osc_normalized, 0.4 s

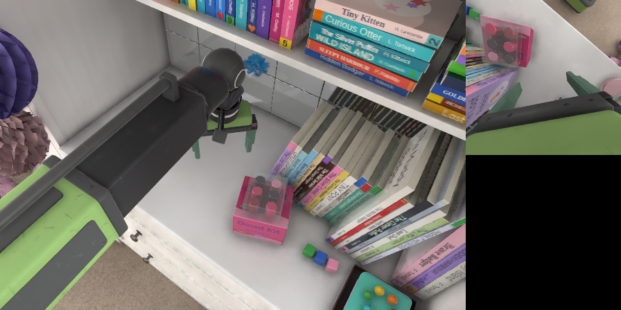R 764 56 203, 10 9 -99, -71 70 0, 110. Camera 371 -248 816, 50 35 -79, 58 -81 1

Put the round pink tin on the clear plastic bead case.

[-0.045, 0.532, 0.013, 0.063, -0.035, 0.432, -1.00]
